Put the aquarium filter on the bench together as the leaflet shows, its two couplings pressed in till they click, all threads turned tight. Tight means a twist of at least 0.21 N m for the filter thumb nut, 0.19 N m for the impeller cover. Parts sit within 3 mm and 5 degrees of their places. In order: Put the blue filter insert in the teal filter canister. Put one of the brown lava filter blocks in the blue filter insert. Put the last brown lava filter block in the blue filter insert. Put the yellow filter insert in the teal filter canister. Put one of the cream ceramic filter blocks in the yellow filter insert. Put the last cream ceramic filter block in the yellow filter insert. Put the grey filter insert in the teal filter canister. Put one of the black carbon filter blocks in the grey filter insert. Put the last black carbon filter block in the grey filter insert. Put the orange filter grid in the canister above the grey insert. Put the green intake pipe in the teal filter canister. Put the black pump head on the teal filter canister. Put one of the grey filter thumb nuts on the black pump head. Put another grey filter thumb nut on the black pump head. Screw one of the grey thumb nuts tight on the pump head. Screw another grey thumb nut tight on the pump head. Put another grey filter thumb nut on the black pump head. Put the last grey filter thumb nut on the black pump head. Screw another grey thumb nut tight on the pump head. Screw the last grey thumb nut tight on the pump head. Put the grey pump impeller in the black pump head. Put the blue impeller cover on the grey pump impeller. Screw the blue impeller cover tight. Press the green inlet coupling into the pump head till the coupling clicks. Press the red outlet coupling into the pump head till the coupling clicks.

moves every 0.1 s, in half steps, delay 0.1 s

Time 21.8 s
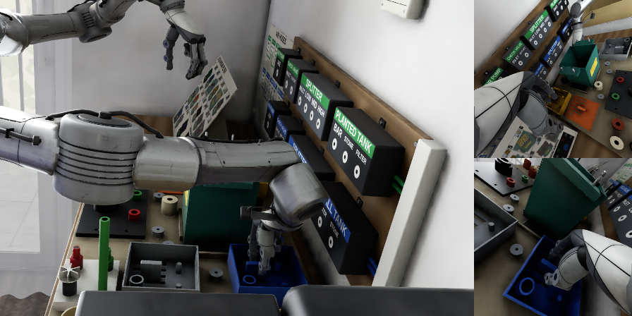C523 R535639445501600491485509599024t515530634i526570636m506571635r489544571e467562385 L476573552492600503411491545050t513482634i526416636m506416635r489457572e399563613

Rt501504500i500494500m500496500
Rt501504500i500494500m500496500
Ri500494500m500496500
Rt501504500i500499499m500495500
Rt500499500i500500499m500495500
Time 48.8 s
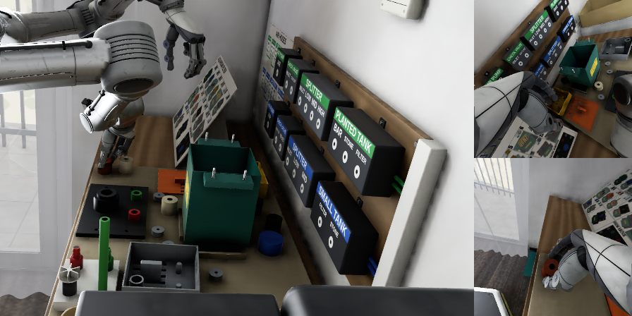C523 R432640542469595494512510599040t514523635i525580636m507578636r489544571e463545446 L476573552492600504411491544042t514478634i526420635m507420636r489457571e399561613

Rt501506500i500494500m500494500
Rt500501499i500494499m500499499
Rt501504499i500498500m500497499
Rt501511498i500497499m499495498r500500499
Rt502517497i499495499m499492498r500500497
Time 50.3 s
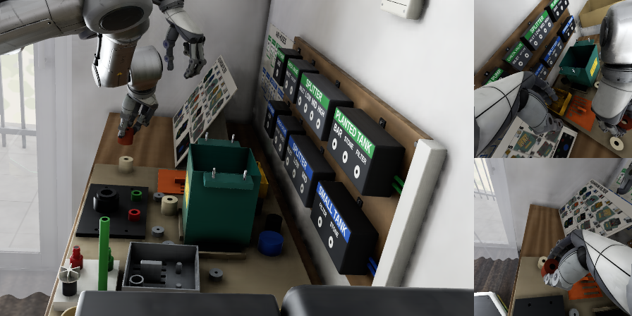C523 R450610530469595500529510595029t515528634i525573635m506574636r489545562e458516429 L476573551492600504411491544042t514478634i526420635m507420636r489457571e399561613

R592446431498528500500t501517495m500490496e498486424
R594446429498528500500t500517496e496488428
R594446431498528500500t500517496e496494434
R594446431498528500500t500517496e496498440
R594448429498528498500t500517496m500490497e494500446
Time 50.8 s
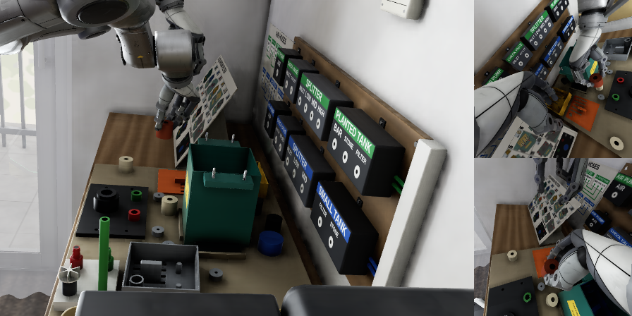C523 R476596512469595508553510584029t515528634i525572635m507574636r489546560e457511407 L476573552492600504411491544042t514478634i526420635m507420636r489457571e399561614

R594458431500528498500t500517496e495502456
R588474435500526500500t500517496e499508468
R562514452498518500500t500515496i499494498m500491497
R533550473498510500500t500516496
R512542488t500517496i499493499m500490497
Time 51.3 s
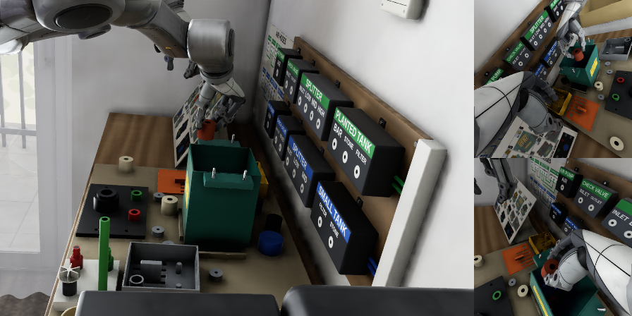C523 R500588496472595514571511569029t515528634i525572635m507574636r489546560e456512396 L476573551492600504411491544042t514478634i526420635m507420636r489457571e399561614

R502514496500502498500t499512497i499495499m500492497
Rt499512497
Rt499512497m500492498
Rt499513497m500493498
Rt499513497
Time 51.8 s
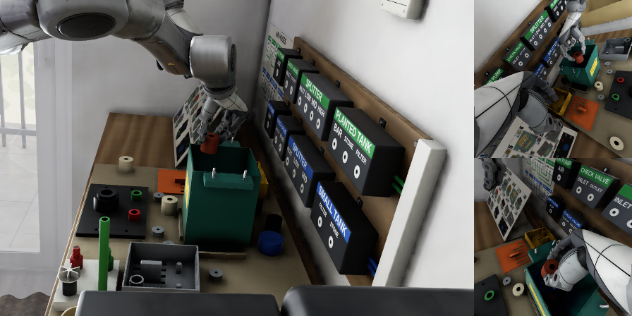C523 R502594495472595515573511568030t515527634i525572635m507574636r489546560e457514396 L476573552492600504411491544042t514478634i526420635m507420636r489457571e399561614

R498514498t499513497
R498538498t499513497
R498556498t499513497e515522516
R498564498t499513497e515522520
R496566498t499513497
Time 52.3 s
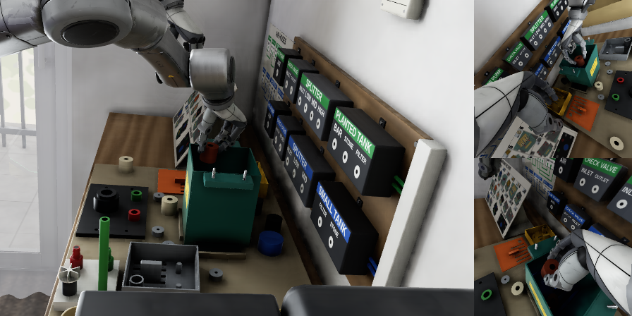C523 R502601495472595514573511568030t515527634i525572635m507574636r489546560e459516398 L476573552492600504411491544042t514478634i526420635m507420636r489457571e399561614

R496568498t499513497
R498566498500500498500t499513497
R498566498t499513497e517536521
R498560498t499514497m500492497e516538512
R498554498t499514497e516542507
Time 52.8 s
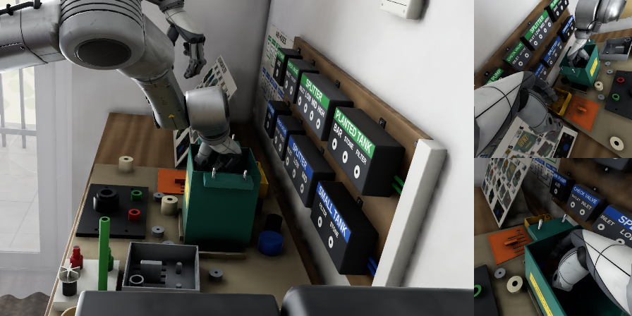C523 R502620495473595514573511568030t515527634i525572635m507574636r489546560e463523403 L476573552492600504411491544042t514478634i526420635m507420636r489457571e399561614

R498540496t499513497
R498522496t499513497m500493498
R498510498t499513497
R496506498t499513497
R496504498t499513497
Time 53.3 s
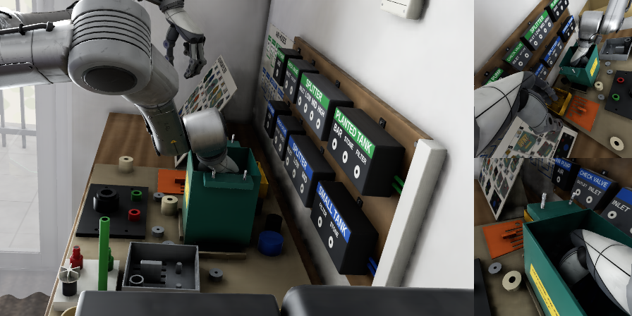C523 R502630495473595514573511568030t515527634i525572635m507574636r489546560e466531403 L476573551492600504411491544042t514478634i526420635m507420636r489457571e399561614

Rt499513497
Rt499513497
Rt498513497
Rt498513497
Rt498513497
Rt498513497
R494500498t498513497
Rt498513497
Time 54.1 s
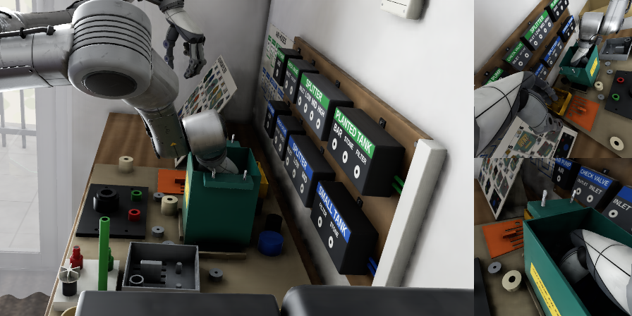C523 R502631495473595514573511568030t515527634i525572635m507574636r489546560e466532402 L476573552492600504411491544042t514478634i526420635m507420636r489457571e399561614

Rt498513497
Rt498513497
Rt498513497
R498500498t498513497
R496512498t498513497
R496522498t498513497
R496516498t498513497
Rt498513497
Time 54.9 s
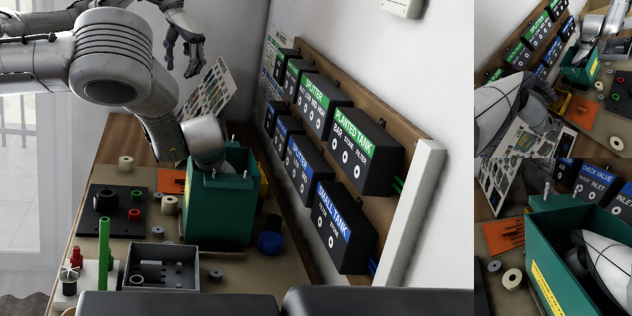C523 R502634495473595514573511568030t515527634i525572635m507574636r489546560e467535402 L476573552492600504411491544042t514478634i526420635m507420636r489457571e399561614

Rt498513497
Rt498513497
Rt498510498i500497499m500494498 L502502496500502500500t501497500i500502500m500503500
Rt499503500i500499500m500498500 L520520493502516500500t501494500i500505500m500506500
Rt500499500i500501500m500501500 L542540489506530502500i500505500
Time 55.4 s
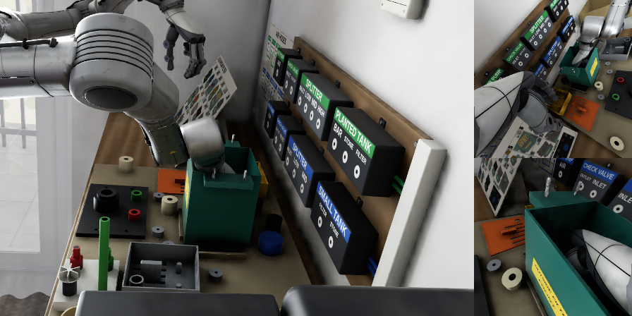C523 R502634495473595514573510568030t515527634i525572635m507574636r489546560e467536401 L476573551492600504411491545041t514478634i526421635m507421636r489457571e399561613

R498498498 L565560484508544504500t500495499i499502500m500502499
R498492498i500501500m500501500 L577574480508554502500t500499500i500501500m500501500
R498466498t500499500i500501500m500501500 L581580479508558502500i500501500
R496438498t500497500i500503500m500503500e481436517 L581580479510558500500m500501500
R496416498t499495500i500505500m500504500r500499503 L581578479510558498500
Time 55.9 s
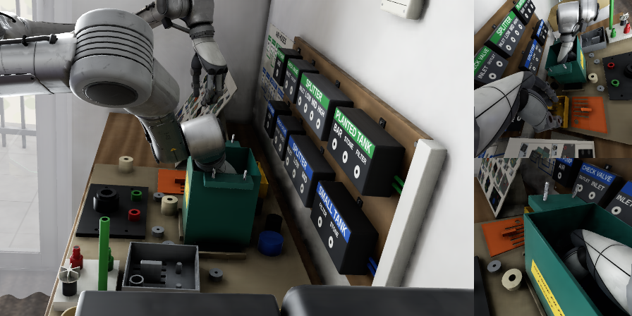C523 R502631495473595514573511568033t514526634i526574635m507576636r489546560e466533402 L494591548492599513438485577030t515472634i526426635m507426636r489457571e415571603

R494406498t499497499m500503499r500499506 L579580480510556496500
R494404498r500499507 L571580480510552496500
R494406494i500501500r500499506e481464481 L561582484508544496500
R493412470496498498500r500499505e477466463 L544572491506526496500
R490420442494498496500e472468441 L526562499
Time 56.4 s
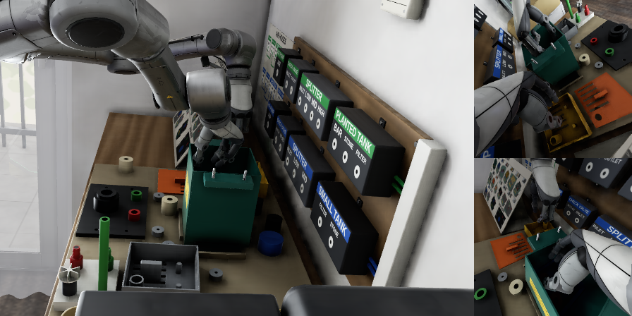C523 R502607495473595515573510568042t514522634i526579635m507580635r489545567e459515400 L515613544501597522482478596030t515472634i526426635m507426635r489457571e433578585

R485436411492498494500r500499502e466472423 L522550503
R483452389490498492500e459476413 L524544503
R486460381490498492500e455482411 L526540501
R488462382490498492500e451490410 L522534501500500498500
R486462381490498492500e447496412 L512518502
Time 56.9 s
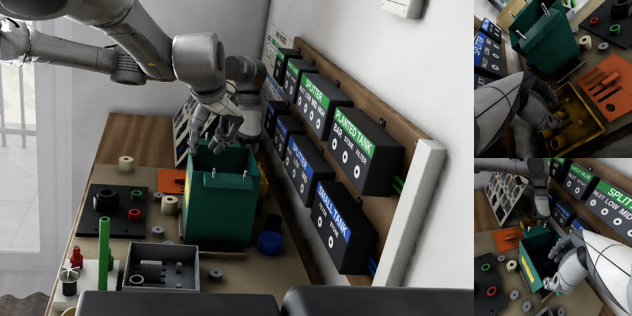C523 R499591471480598509573509568042t514522634i526579635m507580635r489543571e447506379 L523628545503597523486477596030t515472634i526426635m507426635r489457571e437582577

R484460381488498492500e445500416 L502504502
R484458381488500492500e442504420
R486460383488500492500e440508424
R488462386488498492500e440514430
R487466392490498494500e442518438
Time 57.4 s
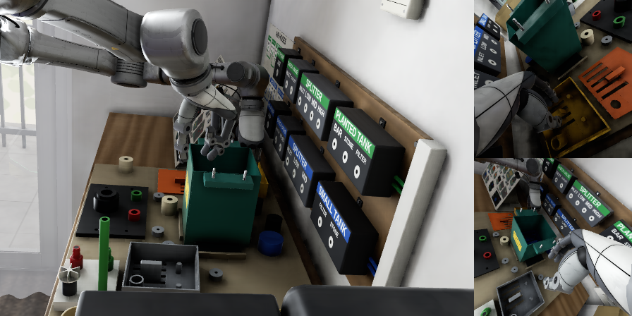C523 R497580438489599500573508568042t514522634i526579635m507580635r489543571e429505354 L525630545503597523486477596030t515472634i526426635m507426635r489457571e438583575

R489472414492500496500
R492480440492500496500
R495488470
hold
hold
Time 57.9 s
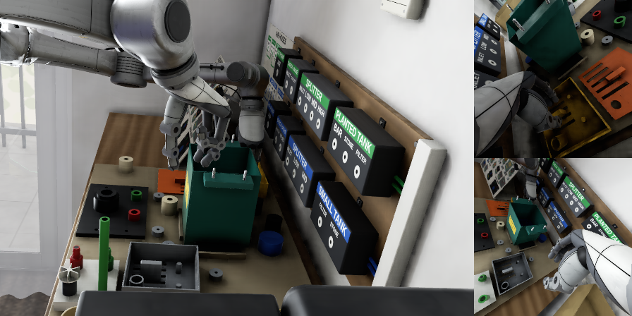C523 R495574418494600495573508568042t514522634i526579635m507580635r489543571e417509341 L525630545504597524486477596030t515472634i526426635m507426635r489457571e438583575

hold
R498498500
hold
L496498502
R500498502
L496498502
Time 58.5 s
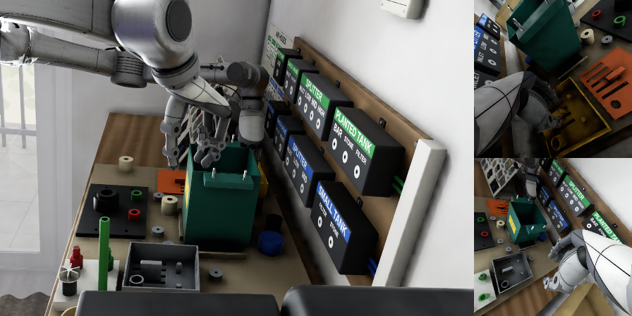C523 R495574418494600494573508568042t514522634i526579635m507580635r489543571e417509341 L525631545504597524486477596030t515472634i526426635m507426635r489457571e438583576

hold
hold
hold
L506514502t500498500i500501500
L514530502t501493498i500503499m500503499r500500499
L512538500t500499500i500501500m500501500r500500501
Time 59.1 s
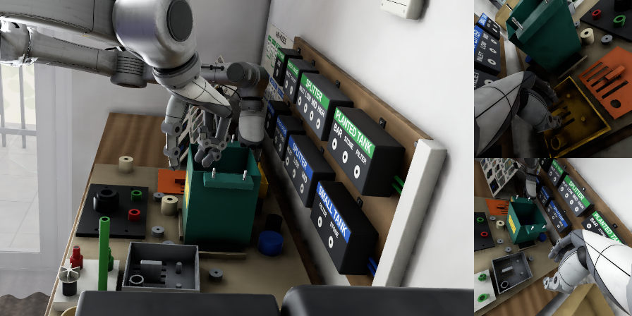C523 R495573418494600494573508568042t514522634i526579635m507580635r489543571e418509342 L526632546503597523486477596029t515472634i526426635m507426635r489457571e439584575

L506534500500502498500t500497500i500501500m500501500r501500500
L498520502t500493498i499504499m500503499r500499498
L496504502t500501500i500501500m500501500r500499500
Lr500500501
hold
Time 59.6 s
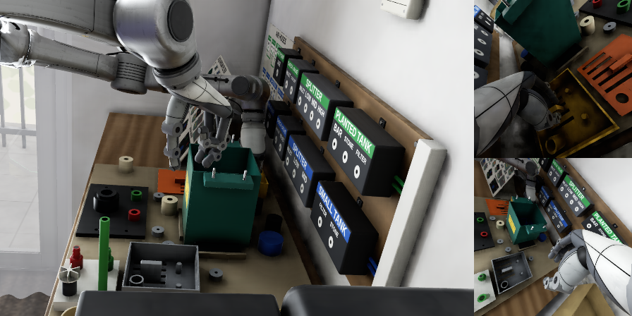C523 R495573418494600494573509568042t514522634i526579635m507580635r489543571e418509342 L528639546504597523486477596019t516465633i525430635m507430634r489456570e440586572

Lt500500501i500501500m500501500
Lt501496500i500504500m500504500
Lt501495500i500504500
Lt501495500i500504500m500504500
Lt501496500i500504500m500504500
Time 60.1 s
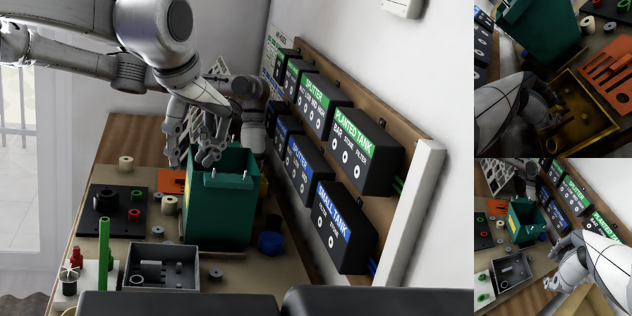C523 R495574418494600494573509568042t514522634i526579635m507580635r489543571e418509342 L528639546504597523486477596016t516465634i526433635m507433635r489457571e440586572

Lt501496500i500504500m500504500
Lt501496500i500505500m500504500
Lt500499500i500501500m501500500
Lt501492497i499503498m500503498r500500499
Lt502484494i498506497m499506497r500500497
L496494500t502480492i498509496m499508496
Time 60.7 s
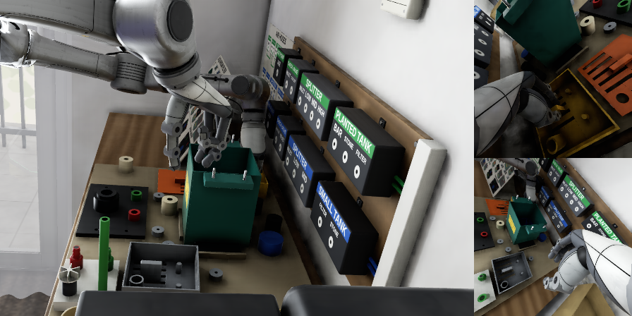C523 R495574418494600494573509568042t514522634i526579635m507580635r489543571e418509342 L528639546504597523486477596009t517462634i526436635m507436635r489456571e440586572

L494472500t502482493r500500497
L490448500t501483494i499510497r500500497
L478440497t501484494m500508496r500500497
L464440497t501484494r500500497
R496496502 L460440495t501484494r500499497e485480532
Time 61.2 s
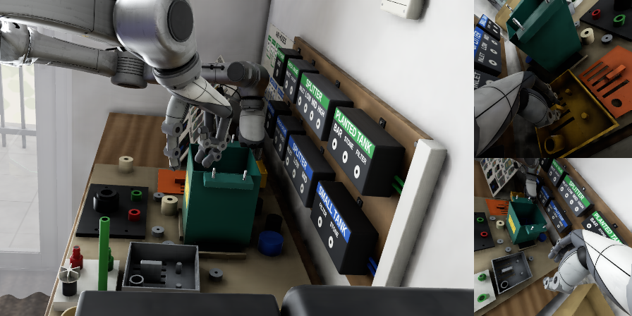C523 R495574418494600494573509568042t514522634i526579635m507580635r489543571e418509342 L525629545505597524486477596007t517460633i526436635m507437635r489456566e438583575

L462438495t501484494r500499497e487476528
L468428497t501484494r500499497e495470518
L478418499t501484494e502462508
L488408500t501484494r500499498
L494400498t501484494r500498499
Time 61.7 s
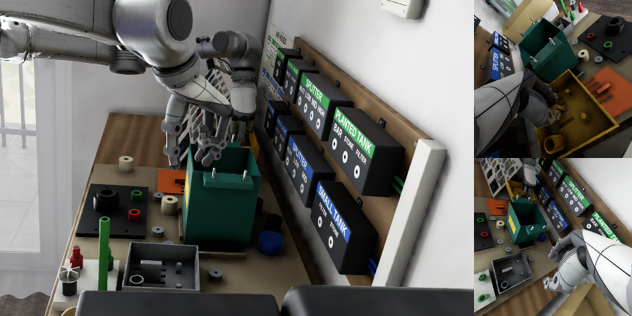C523 R495573418494600494573509568042t514522634i526579635m507580635r489543571e418509342 L517610544505597524486477596007t517460633i526436635m507437634r489455561e434576584

L496396488t501484494
L495398474t501484494
L494414444t501484494
L493432412t501484494
L492458388t501484494
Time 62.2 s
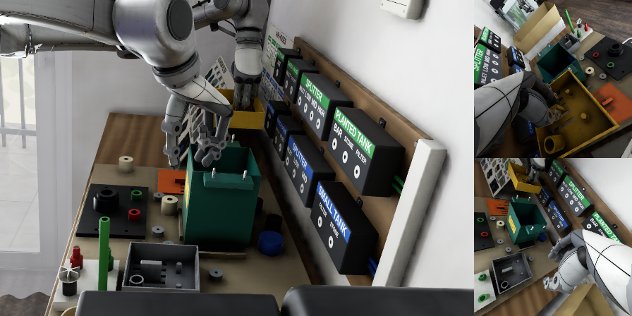C523 R495573418494600494573509568042t514522634i526579635m507580635r489543571e418509342 L516584535504597523486478596007t517460633i526436635m507437634r489453560e439563579

L490480376t501484494e532486441
L488490372t501484494
L488494372t501484494
L490506380t501484494
L489522392t501484494
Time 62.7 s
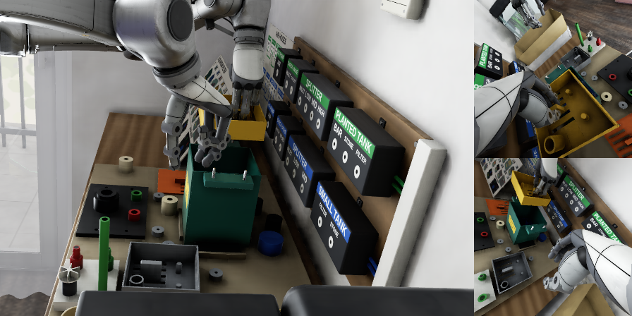C523 R495573418494600494573509568042t514522634i526579635m507580635r489543571e418509342 L515580501504597524486477596007t517460633i526436635m507437634r489453560e447559563

L492546428t501484494
L495562464t501484494
L496544492498500500500t501484494
L496514502t501484494
Lt501484494
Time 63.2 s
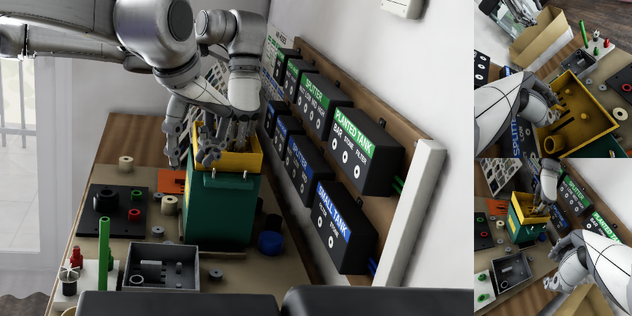C523 R495573418494600494573509568042t514522634i526579635m507580635r489543571e418509342 L514592487504597523486477596007t517460633i526436635m507437634r489453560e450566554

Lt501484494
Lt501484494
L498492504496500494500t500484494
L496490506492500490500t500484494
L494496504t500484494
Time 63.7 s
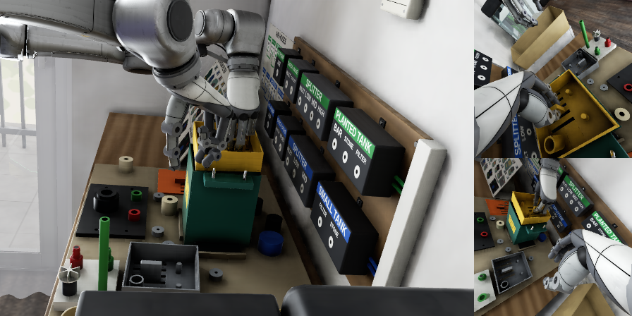C523 R495573418494600494573508568042t514522634i526579635m507580635r489543571e418509342 L514591487507597522486480597007t517460633i526436635m507437634r489453560e450566555

R496498502 L496504502t500484494
L494508496t500484494
L492506494t500484494
L492512496t500484494
L496522502498502500500t500484494
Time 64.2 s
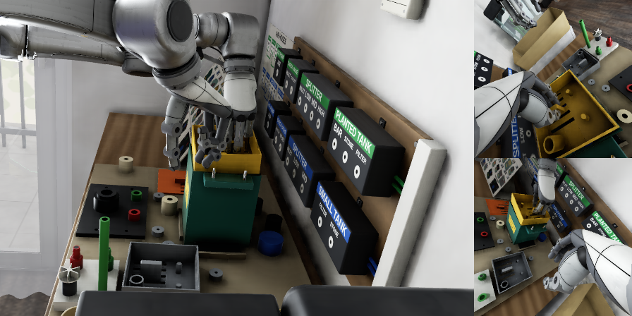C523 R495574418494600494573508568042t514522634i526579635m507580635r489543571e418509342 L513593486508598520485481597007t517460633i526436635m507437634r489453560e449569557

L500528506492502506500t500484494
L504534508486500510500t501483494m499508497
L502548506488500508500t501483494
L500558504t501484494e494534504
L498564502498500500500t501484494e492536504
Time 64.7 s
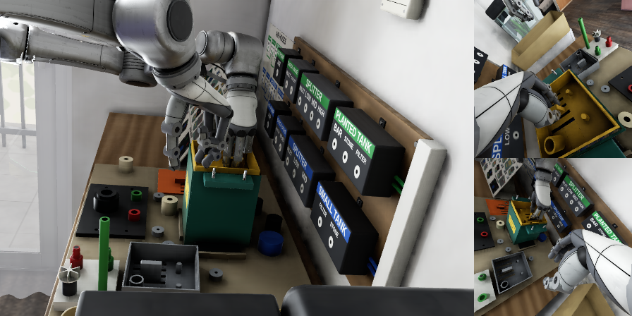C523 R495573418494600494573508568042t514522634i526579635m507580635r489543571e418509342 L514604487503599512487488598007t517461633i526437635m507437635r489453560e448576558

L498564502t500484494e492536502
L498560502498500498500t500484494
L498552502t500484494
L500534500t500484494
L502518498t500484494
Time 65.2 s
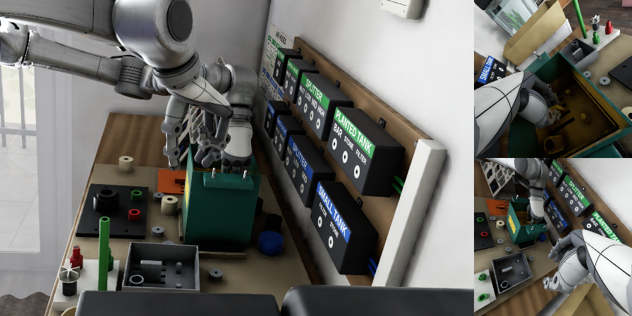C523 R495573418494600494573508568042t514522634i526579635m507580635r489543571e418509342 L514621487504599511487489599007t517461633i526437635m507437635r489453560e445585560

L500508500t500483494
L500504500t500483494m500507497
Lt500483494
Lt500483494
Lt500483494
Lt500483494
L500500500t500487496i498506498m499505498
Lt500496499i499502499m500502499
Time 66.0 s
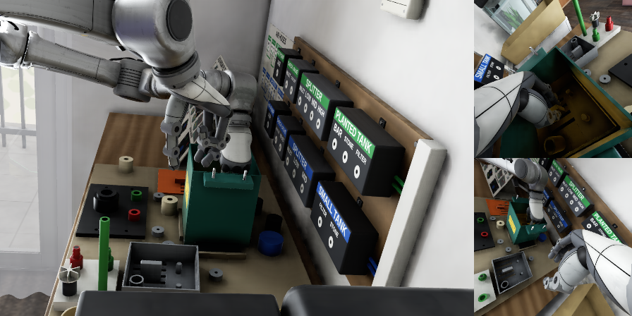C523 R495573418494600494573508568042t514522634i526579635m507580635r489543571e418509342 L514623486504599511487489599007t517461634i526438635m507438635r489453560e445587559

Lt500501500i500499500m500499500
hold
Li501499500m500499500
L498496502t500500499i500498500m500498500
Lt500501499i500496500m500497500
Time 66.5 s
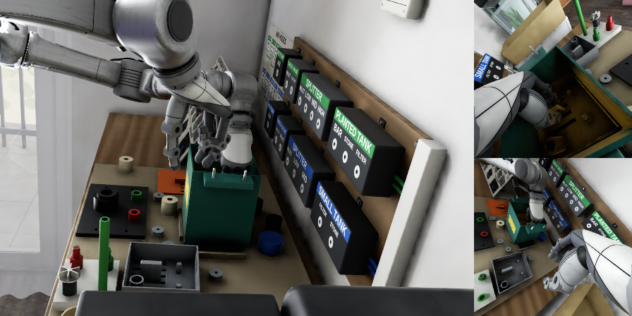C523 R495574418494600494573509568042t514522634i526579635m507580635r489543571e418509342 L515623486504599511487489599012t516464634i526436635m507437635r489453560e445587559

Lt500503499i500496500m500496500
hold
Lt500501500m500497500
hold
Lm500497500
L498492500m500497501
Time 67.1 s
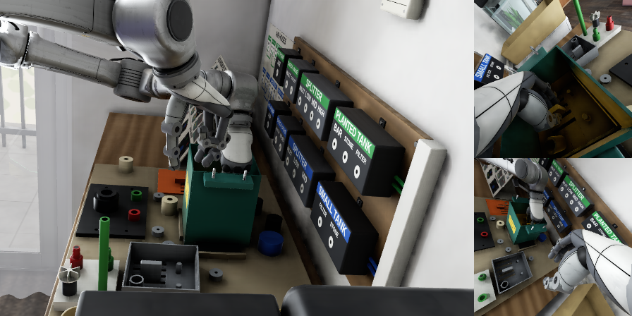C523 R495573418494600494573509568042t514522634i526579635m507580635r489543571e418509342 L515623486504599511487489599018t516467633i526432635m507434634r489453560e445587559

L496466500m501496501
L496432500
L496402500
L492384504m500497501
L475386519500498502500
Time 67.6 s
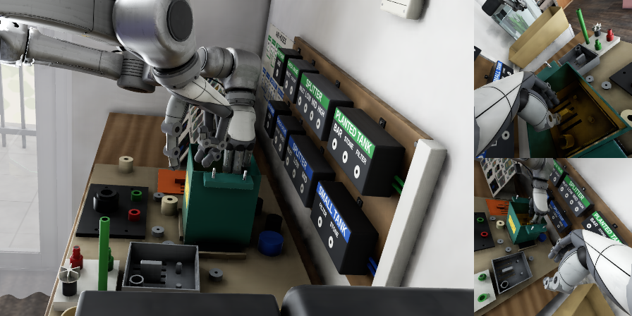C523 R495573418494600494573509568042t514522634i526579635m507580635r489543571e418509342 L514607487504599511487489599019t516467633i526432635m508431635r489453560e447580559

L453404541498498504500t500501501i500499500m499500500r500502504
L432446564498498504500r500503507
L415484579500496506500t500501501r500503507
L409508585500496508500i500499500r500501506
L409516583498496508500r500500504e437522590
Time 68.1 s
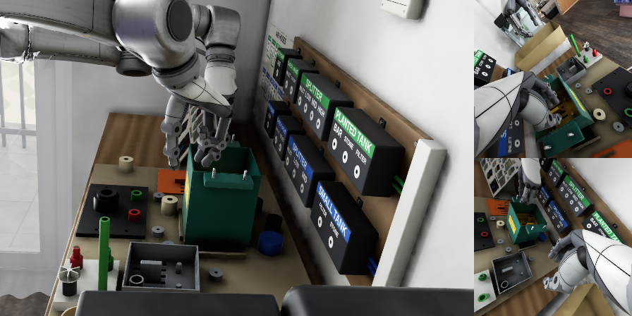C523 R495573418494600494573508568042t514522634i526579635m507580635r489543571e418509342 L498591501502599511484490598021t516468634i526431635m507430635r489457568e441574574

L407518583498496510500e429516590
L407520583500496510500
L407520581500496510500r500500501
L409520581500496508500
L409520583500496508500
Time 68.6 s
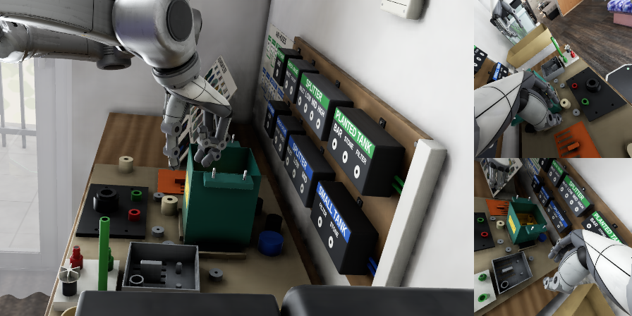C523 R495573418494600494573508568042t514522634i526579635m507580635r489543571e418509342 L473597523495599509481490598021t515468634i526430635m507430635r489456571e420578598

L409520581500496510500
L412528577500496510500
L420540571500498508500
L436560558500498506500
L453580541500498506500
